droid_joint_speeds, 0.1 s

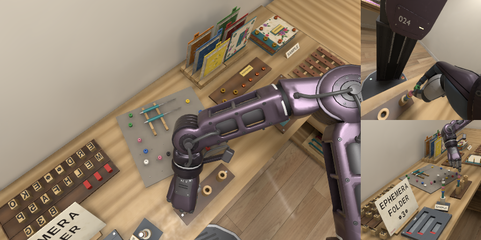R joints 111 22 -116 111 -34 63 106, 308 4 155, -13 -16 -98, -78 63 0, 3, tips 13 26 105, 13 47 106, 6 37 58, -9 35 51, -18 33 47. Torso joints 619. Camera 269 70 737, 39 -18 -90, -37 -93 3

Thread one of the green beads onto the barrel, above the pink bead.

[-0.11, -0.02, -0.07, 0.00, -0.10, -0.09, -0.03, 1.00, 0.000, 0.000, 0.000, 0.000, 0.000, 0.000, 0.000, 0.000, 0.000, 0.000, 0.000, 0.000, 0.000, 0.000, 0.000, 0.000]
